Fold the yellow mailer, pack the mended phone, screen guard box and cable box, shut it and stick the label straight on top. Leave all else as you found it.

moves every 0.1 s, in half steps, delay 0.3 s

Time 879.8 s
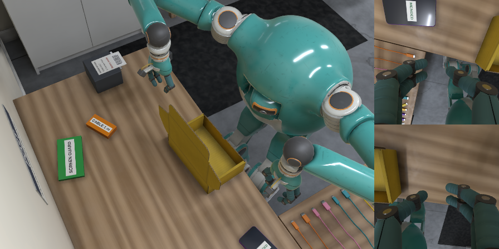C557 R481760457500600500432500574029t500476646i512523647m488523647e464713531 L569759361500600500433500574030t500524645i512477646m488477646e639711338

B509500500
hold
hold
hold
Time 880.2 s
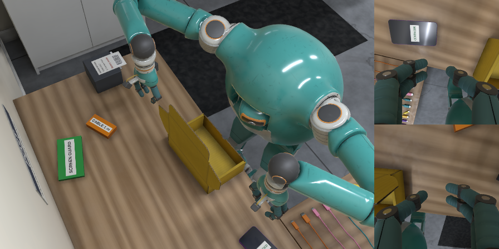C557 R472760448500600500432500573029t500476646i512523647m488523647e454713520 L560759352500600500432500574030t500524645i512477646m488477646e630711328

hold
hold
hold
hold
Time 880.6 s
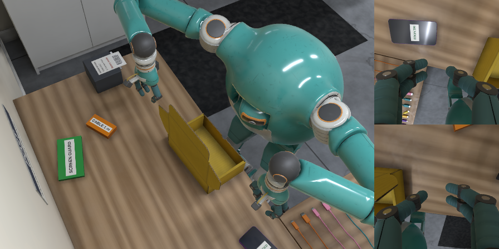C557 R472759448500600500432500573029t500476646i512523647m488523647e453713520 L561759352500600500432500574030t500524645i512477646m488477646e629711327

L501504494500488500500t500508500i500492500m500493500
L502508486500474500500t500516500i500484500m500484500
L505512477500460500500t500523500i500477500m500477500
L505514469500448500500t500526500i500474500m500474500
L505514467500442500500t500518500
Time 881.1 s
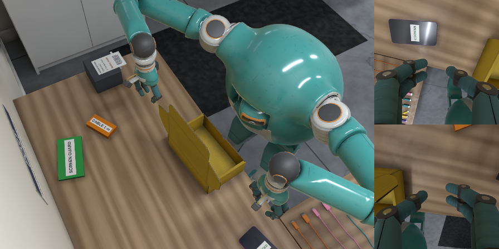C557 R472760448500600500432500573029t500476646i512523647m488523647e453713519 L561759352500600500430500571032t500525645i512476646m488476646e630711327

L505516467500440500500
L505516467500440500500
L507516467500442500500
L507516467498442500500
